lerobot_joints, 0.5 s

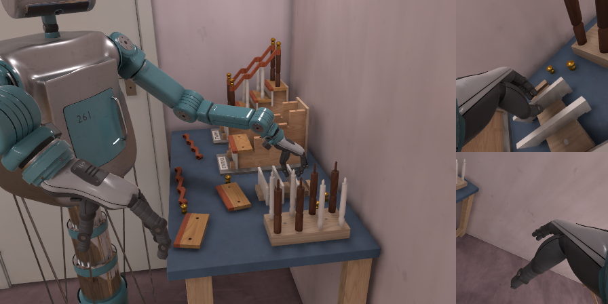R joints 63 57 -26 76 71 -82 -11, 548 -459 1257, 5 2 -100, 96 26 6, 96, tips 15 -12 123, 21 106 124, 4 106 125. L joints 37 27 -25 65 11 -62 43, 586 384 951, 0 0 -100, -87 -49 0, 23, tips 15 -28 124, 21 -66 125, 4 -66 126. Torso joints 472. Base. Camera 863 -806 1597, -36 83 -42, 92 38 -4
{"right_j1.pos": 62.7, "right_j2.pos": 57.2, "right_j3.pos": -25.7, "right_j4.pos": 76.1, "right_j5.pos": 70.7, "right_j6.pos": -82.4, "right_j7.pos": -11.0, "right_grip.pos": 100, "right_thumb_x.pos": 15.0, "right_thumb_y.pos": -12.0, "right_thumb_z.pos": 123.1, "right_index_x.pos": 21.2, "right_index_y.pos": 105.6, "right_index_z.pos": 124.3, "right_middle_x.pos": 4.0, "right_middle_y.pos": 106.3, "right_middle_z.pos": 125.3, "left_j1.pos": 36.7, "left_j2.pos": 27.4, "left_j3.pos": -24.8, "left_j4.pos": 65.1, "left_j5.pos": 11.0, "left_j6.pos": -62.5, "left_j7.pos": 43.2, "left_grip.pos": 24, "left_thumb_x.pos": 15.1, "left_thumb_y.pos": -27.8, "left_thumb_z.pos": 124.4, "left_index_x.pos": 21.1, "left_index_y.pos": -65.9, "left_index_z.pos": 125.2, "left_middle_x.pos": 4.4, "left_middle_y.pos": -66.3, "left_middle_z.pos": 125.7, "t1.pos": 472.1, "forward.pos": 0.0, "left.pos": 0.0, "turn_left.pos": 0.0}

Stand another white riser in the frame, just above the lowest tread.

{"right_j1.pos": 62.7, "right_j2.pos": 57.2, "right_j3.pos": -25.7, "right_j4.pos": 76.1, "right_j5.pos": 70.7, "right_j6.pos": -82.4, "right_j7.pos": -11.0, "right_grip.pos": 100, "right_thumb_x.pos": 15.0, "right_thumb_y.pos": -12.0, "right_thumb_z.pos": 123.1, "right_index_x.pos": 21.2, "right_index_y.pos": 105.6, "right_index_z.pos": 124.3, "right_middle_x.pos": 4.0, "right_middle_y.pos": 106.3, "right_middle_z.pos": 125.3, "left_j1.pos": 36.5, "left_j2.pos": 26.5, "left_j3.pos": -25.1, "left_j4.pos": 62.6, "left_j5.pos": 10.2, "left_j6.pos": -59.9, "left_j7.pos": 43.6, "left_grip.pos": 5, "left_thumb_x.pos": 15.2, "left_thumb_y.pos": -37.0, "left_thumb_z.pos": 124.4, "left_index_x.pos": 21.1, "left_index_y.pos": -56.9, "left_index_z.pos": 125.3, "left_middle_x.pos": 4.5, "left_middle_y.pos": -54.7, "left_middle_z.pos": 125.6, "t1.pos": 472.1, "forward.pos": -0.1, "left.pos": 0.2, "turn_left.pos": 0.0}
